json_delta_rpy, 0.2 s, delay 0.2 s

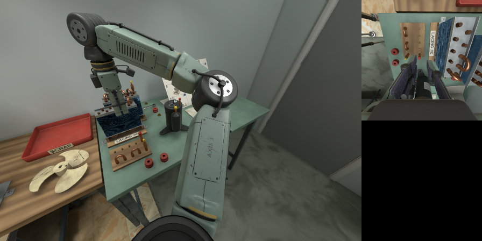R 668 161 223, 1 0 -100, 92 40 1, 24. Base. Head -9 39. Camera 240 -13 483, 77 -12 -63, -15 -99 0

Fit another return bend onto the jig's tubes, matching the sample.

{"arm": {"position": {"x": -20.6, "y": -6.3, "z": -36.5}}}
